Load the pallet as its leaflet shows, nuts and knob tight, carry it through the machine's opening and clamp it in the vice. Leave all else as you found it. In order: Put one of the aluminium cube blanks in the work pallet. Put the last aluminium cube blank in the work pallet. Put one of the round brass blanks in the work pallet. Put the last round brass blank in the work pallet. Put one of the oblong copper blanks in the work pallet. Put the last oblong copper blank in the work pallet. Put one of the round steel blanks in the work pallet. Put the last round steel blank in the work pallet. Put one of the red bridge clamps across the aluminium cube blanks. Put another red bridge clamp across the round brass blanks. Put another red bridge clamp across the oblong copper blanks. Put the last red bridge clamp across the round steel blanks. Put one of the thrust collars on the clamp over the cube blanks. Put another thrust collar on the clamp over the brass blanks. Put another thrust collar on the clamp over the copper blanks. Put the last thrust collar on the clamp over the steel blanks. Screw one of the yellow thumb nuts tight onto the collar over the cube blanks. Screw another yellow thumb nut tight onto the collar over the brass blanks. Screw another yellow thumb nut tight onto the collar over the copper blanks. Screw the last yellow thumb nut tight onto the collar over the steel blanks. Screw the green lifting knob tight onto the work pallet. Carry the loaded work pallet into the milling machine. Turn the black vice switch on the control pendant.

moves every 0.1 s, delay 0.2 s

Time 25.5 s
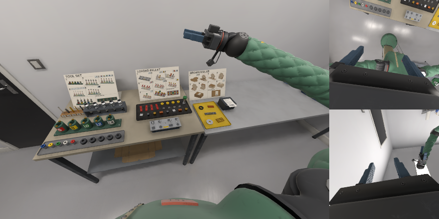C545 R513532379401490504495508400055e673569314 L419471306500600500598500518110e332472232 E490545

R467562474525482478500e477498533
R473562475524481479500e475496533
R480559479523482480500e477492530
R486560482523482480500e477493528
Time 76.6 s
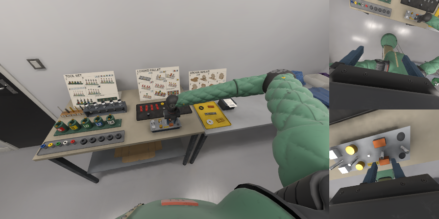C545 R511667382500600500598500519040e627567359 L420471305500600500598500518110e333472232 E490545

R493503552e476500513
R494502553501500500500
R494503549
R495507544
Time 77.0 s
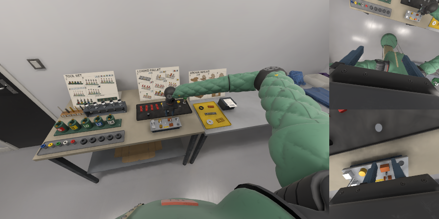C545 R508669404500600499598500519040e619567363 L419471305500600500598500518110e333471232 E490545

R496510535
R499506520
hold
hold
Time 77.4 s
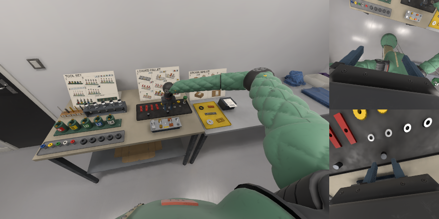C545 R506672419500600499598500519040e611570366 L420471305500600500598500518110e333471231 E490545

R501499498
R501501499
R500511499
R500521499
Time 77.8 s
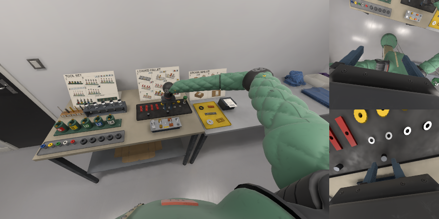C545 R506672419500600500598500519040e611570366 L420471305500600500598500518110e333471231 E490545

R501522499
R501517499
R501509498
hold
